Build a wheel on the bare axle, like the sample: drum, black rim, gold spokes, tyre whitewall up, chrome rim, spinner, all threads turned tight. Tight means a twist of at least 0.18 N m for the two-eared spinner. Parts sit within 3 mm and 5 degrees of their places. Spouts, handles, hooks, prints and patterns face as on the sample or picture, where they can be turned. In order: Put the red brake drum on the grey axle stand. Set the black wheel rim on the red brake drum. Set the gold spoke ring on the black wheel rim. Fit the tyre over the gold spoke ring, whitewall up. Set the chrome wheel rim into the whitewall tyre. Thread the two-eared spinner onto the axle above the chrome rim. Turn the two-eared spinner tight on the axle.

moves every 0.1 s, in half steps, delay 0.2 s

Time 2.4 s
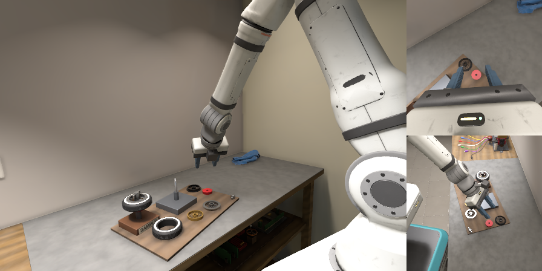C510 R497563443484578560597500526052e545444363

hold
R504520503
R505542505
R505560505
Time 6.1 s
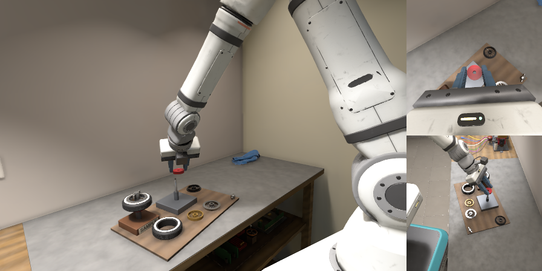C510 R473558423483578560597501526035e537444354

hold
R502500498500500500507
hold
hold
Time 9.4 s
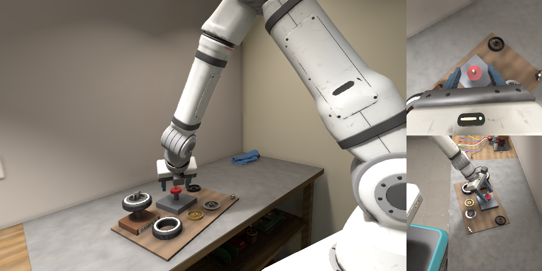C510 R473571423484578560597500526064e529449359

R535496582502510500500
R541518595502512500500
R542536593502514500500
R535548582502512500500
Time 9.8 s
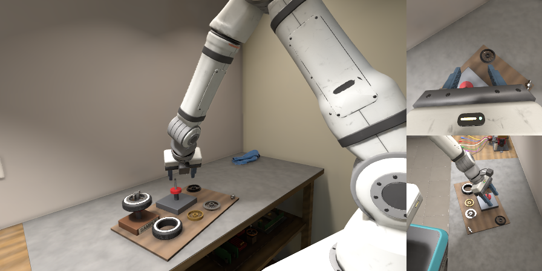C510 R480570440488577562598500518064e531450365

R527550562502510500500
R517544540
R509530518502504498500
hold
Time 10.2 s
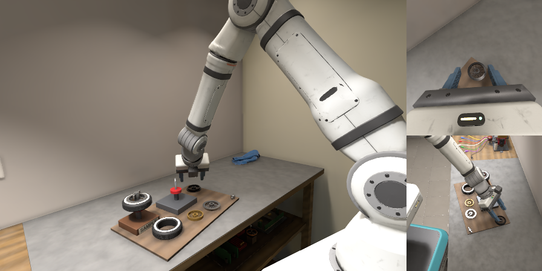C510 R485579451492577563599500512064e528457376

R500502500
hold
hold
R500510500
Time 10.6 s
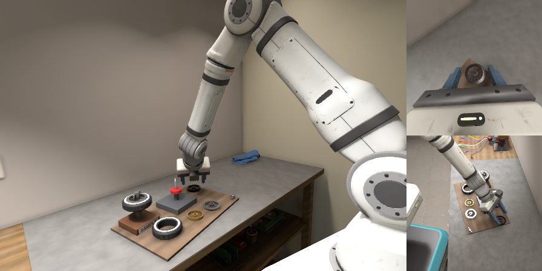C510 R485581452493576564599500511064e527458378

R500520500
R500524502
R500520500
R502510500
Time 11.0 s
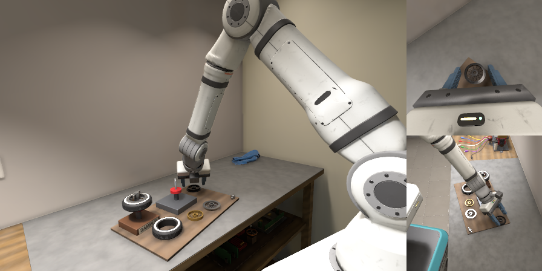C510 R485584452493576564599500511064e525460379

hold
R500500500
hold
R500500500500500502480
hold
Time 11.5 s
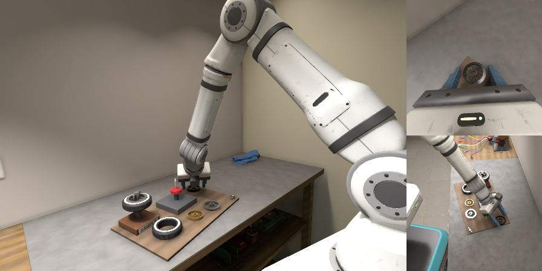C510 R485585452493576564599500511064e524461380

R500500500500500500500
hold
hold
hold
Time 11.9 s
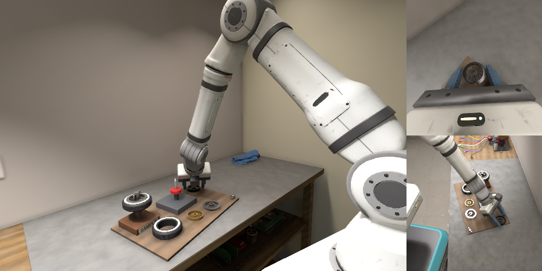C510 R485585452493576564599500511048e524461380

hold
R502500500500500500496
hold
hold
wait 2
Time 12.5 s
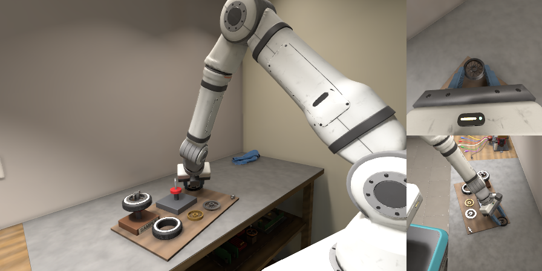C510 R486585452493576564599500511047e525461380

hold
R497478495
R494456487500502500500
R489430470500506500500
R483420452500510500500
R476418434500512500500
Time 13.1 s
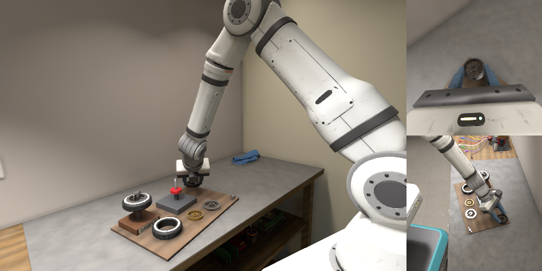C510 R485578449494576564600500510047e527456375

R471424425500514500500
R468434419498514500500
R467444414498512500500
R470464419500510500500
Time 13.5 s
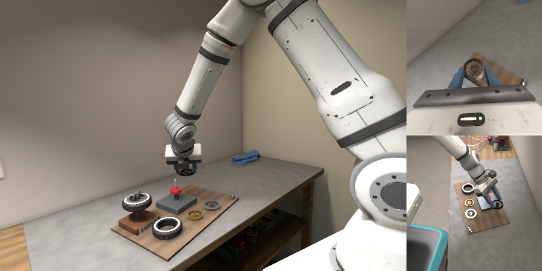C510 R479562435499576565600500501047e531448361

R474484432500508500500
R482508454500506500500
R490520476500504500500
R498520491
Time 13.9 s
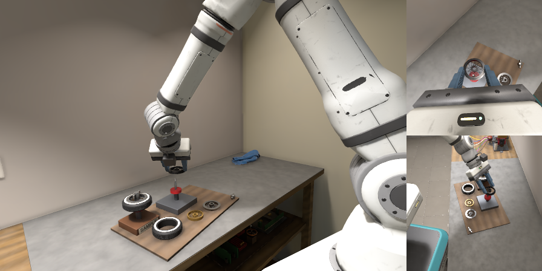C510 R473558421503576565600501495047e530446354

R498508498
hold
hold
R500506502
R500512502
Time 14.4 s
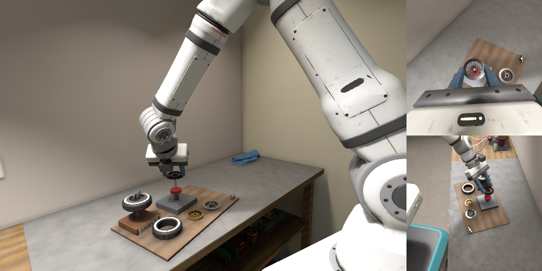C510 R473560420504576564600500494047e529447354

R500520500
R500524500
R500528500
R500530500
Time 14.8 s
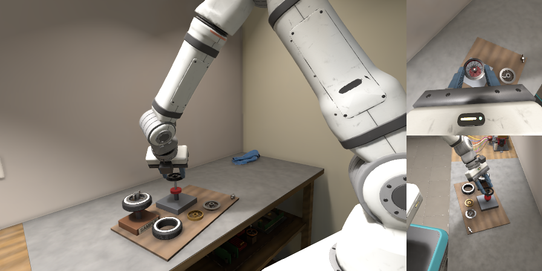C510 R473563420504576565600500494047e526449355

R500530500
R500524500
R500518500
R500514500
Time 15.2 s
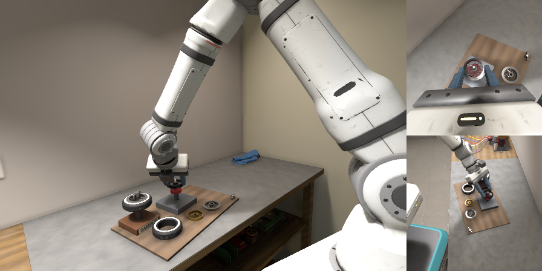C510 R473569420504576564600501494047e523451357

hold
R500502500
hold
hold
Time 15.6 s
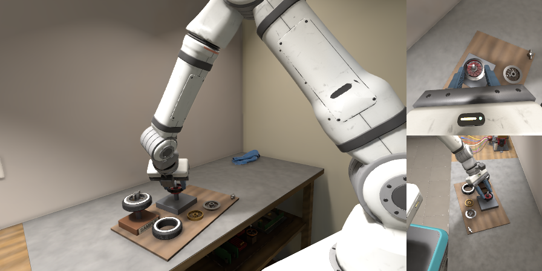C510 R473571420504576564600500494047e522452357

R500500500500500500516
hold
hold
hold
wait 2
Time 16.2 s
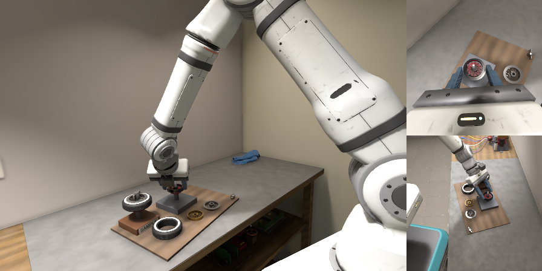C510 R473571420504576564600500494063e522452357

R505492495
R513482486498498500500
R528478473498494500500
R545484456496490499500
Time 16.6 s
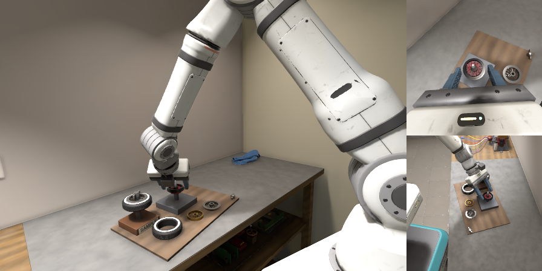C510 R474569418503577564600500495063e523451356

R557500446494488499500
R560518442494486501500
R550538450494486501500
R537552464494488499500
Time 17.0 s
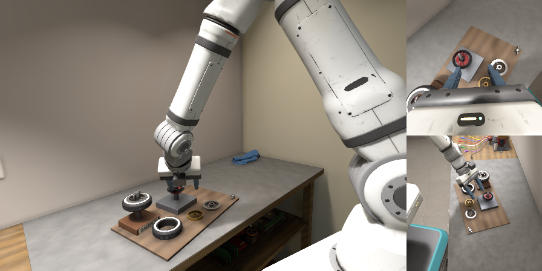C510 R484570409498579562600500503063e532445351

R522552480496492499500
R510544492498494500500
R503528496
hold
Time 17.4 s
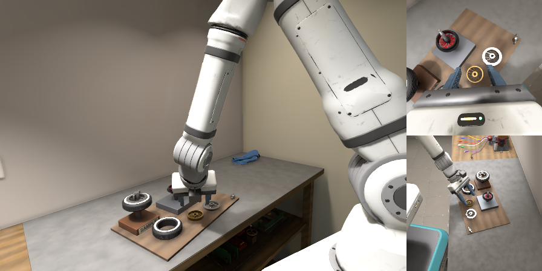C510 R489580403494580559600500510063e528447352

R500502500498500500500
hold
hold
hold
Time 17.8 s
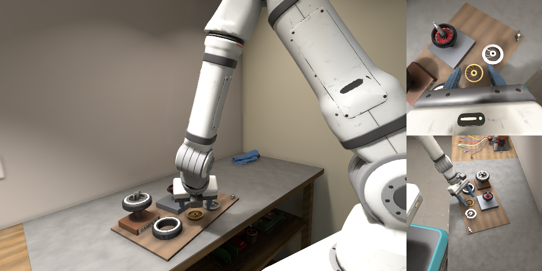C510 R489581403494581559599500510063e527448353

R498512500
R496522499
R496526499
R498520500
R500510500
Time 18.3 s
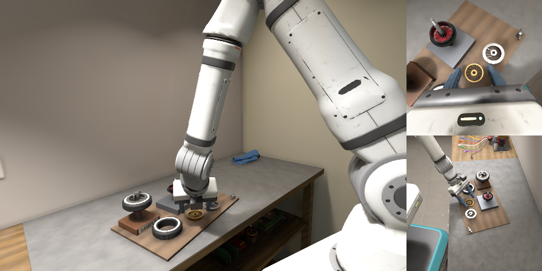C510 R488584403494581559600500510063e524450354

hold
hold
R500500500500500500482
hold
hold
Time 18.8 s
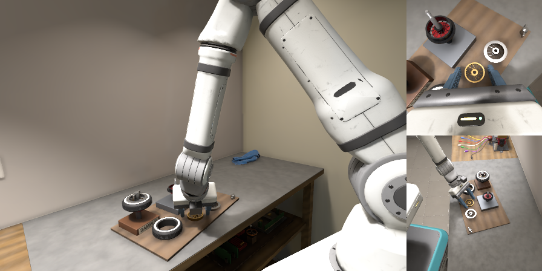C510 R488586403494581559600500510063e522451355

hold
hold
R502500500500500500496
hold
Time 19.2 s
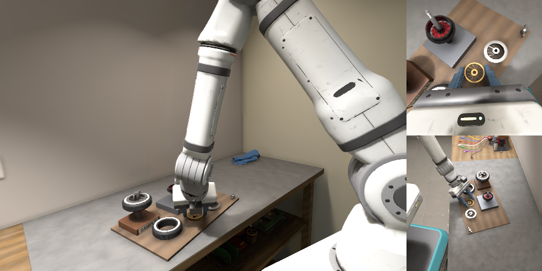C510 R488586403494581559600500510047e522451355

hold
hold
R498482500
R498462502500498500500
R492438509500496500500
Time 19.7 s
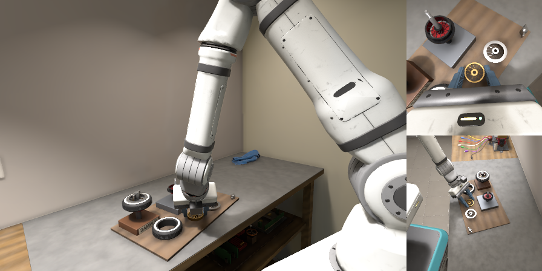C510 R488584404494581559599500510047e523451355

R487424516500496500500
R476418528500494500500
R466420538500492500500
R456430549500492500500
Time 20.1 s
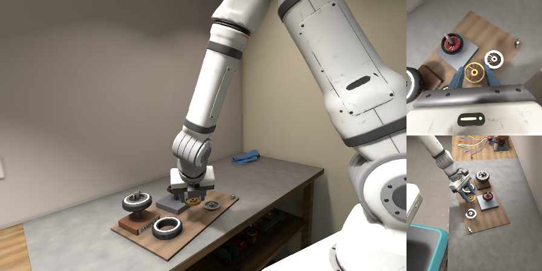C510 R485569408492581558599500514047e535444351

R451442556500492500500
R453464556
R458484551502494500500
R469504535
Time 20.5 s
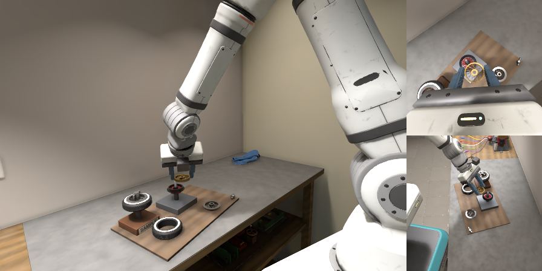C510 R477559417489581558598500518047e538443352

R482514519
R493514507
hold
hold
